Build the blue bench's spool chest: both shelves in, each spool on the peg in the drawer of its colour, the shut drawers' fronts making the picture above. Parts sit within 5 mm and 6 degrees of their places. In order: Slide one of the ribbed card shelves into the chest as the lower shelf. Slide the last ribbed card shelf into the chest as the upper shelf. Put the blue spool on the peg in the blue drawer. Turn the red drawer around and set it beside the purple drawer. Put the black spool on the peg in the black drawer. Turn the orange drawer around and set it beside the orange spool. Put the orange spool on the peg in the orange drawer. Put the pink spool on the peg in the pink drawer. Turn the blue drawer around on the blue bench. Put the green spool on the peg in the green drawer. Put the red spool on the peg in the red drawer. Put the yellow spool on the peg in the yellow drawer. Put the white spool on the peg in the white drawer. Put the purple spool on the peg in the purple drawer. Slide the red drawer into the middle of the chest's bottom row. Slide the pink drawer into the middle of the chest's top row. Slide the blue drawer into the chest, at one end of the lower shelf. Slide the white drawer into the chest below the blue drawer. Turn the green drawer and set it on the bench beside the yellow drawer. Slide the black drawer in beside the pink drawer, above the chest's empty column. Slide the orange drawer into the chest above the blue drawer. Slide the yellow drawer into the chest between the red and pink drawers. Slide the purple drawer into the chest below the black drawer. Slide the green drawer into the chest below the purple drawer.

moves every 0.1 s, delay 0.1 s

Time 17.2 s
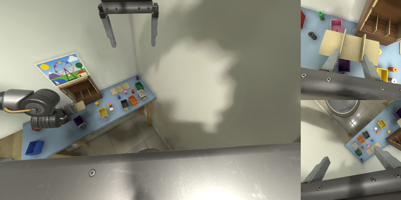C557 R492543332500600500400500495110e545467282 L387636322465578553583500556053e361548291

L528500536499502501500e538486538
L523504533500502500500e523498522
L515506528e511502510
L506504520
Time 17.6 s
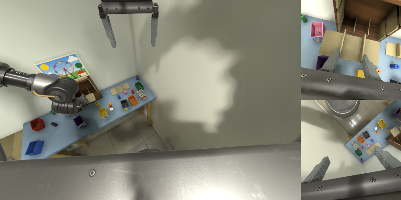C557 R492543332500600500400500495110e545467282 L399635339466578553584500554053e378540309

L501501512500501500500
L499500505
hold
hold
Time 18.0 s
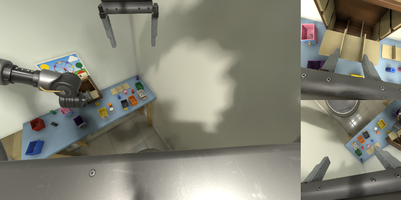C557 R492543332500600500400500495110e545467282 L400635344466578553585500553053e377541309

hold
L499500501499500499500
L499499502498500498500
L499498503497500497500
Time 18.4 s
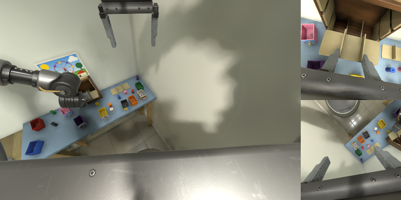C557 R492543332500600500400500495110e545467282 L400636344467578553585500553053e376541308

L498498503496500497500
L498498505
L498499505499500499500e493503493
L498499505e493507494
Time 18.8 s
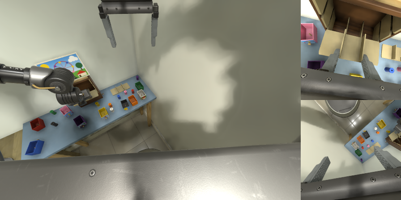C557 R492543332500600500400500495110e545467282 L399635346470582549585500553053e372540304

L497499505e494507495
L501500498e502498502
Le504494503
hold
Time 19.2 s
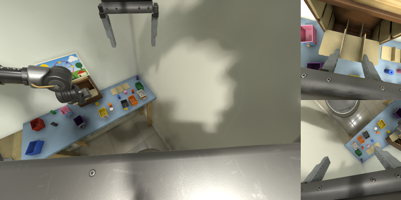C557 R492543332500600500400500495110e545467282 L399635347470582549585499553053e371541303

hold
hold
hold
L501500498
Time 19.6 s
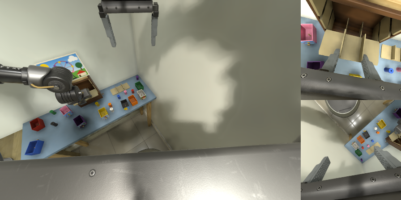C557 R492542332500600500400500495110e545467282 L399634346470582549585499553053e371540303

L503500497
L503500496
L503500496
hold
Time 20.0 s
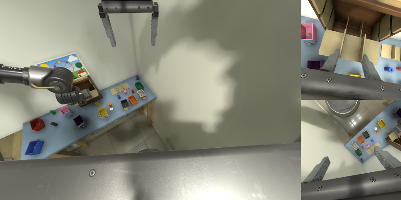C557 R492542332500600500400500495110e545467282 L400635345470582549585499553053e372540304

hold
hold
L499499501
L498499502499500499500
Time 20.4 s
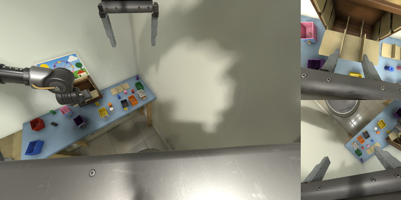C557 R492542332500600500400500495110e545467282 L400635345470582549585499553053e372540304

L497499504499500498500
L497499504
L497500504
L497500505
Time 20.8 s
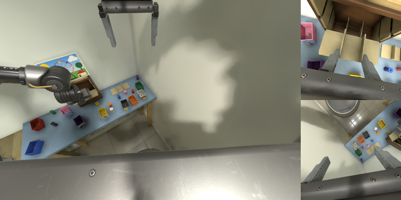C557 R492542332500600500400500495110e545467282 L399634346472583548585498553053e370540302

L500500500
hold
hold
hold
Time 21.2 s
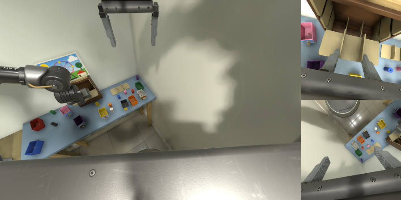C557 R492543332500600500400500495110e545467282 L399634346471583548585498553053e370540302

hold
hold
L501500498
L502500496
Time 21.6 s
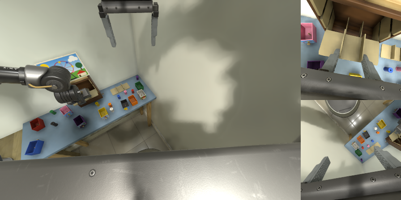C557 R492542332500600500400500495110e545467282 L399634346471583548585498553053e370540302

L503500496
L503499496
hold
L501500499
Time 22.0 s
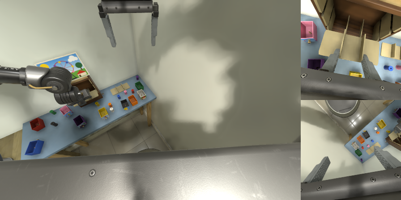C557 R492542332500600500400500495110e545467282 L400634344471583548585498553053e371540303

hold
hold
hold
L499499502
L498499504499501500500
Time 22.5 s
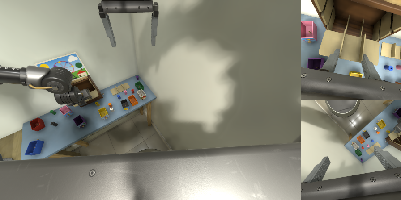C557 R492542332500600500400500495110e545467282 L400634344471583548585498553053e371540303

L497500505
L497500505
L497500505e494507494
L500500500e500500500
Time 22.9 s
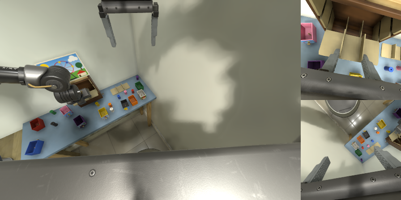C557 R492542332500600500400500495110e545467282 L399634346472583548585499552053e370540302

hold
hold
hold
hold
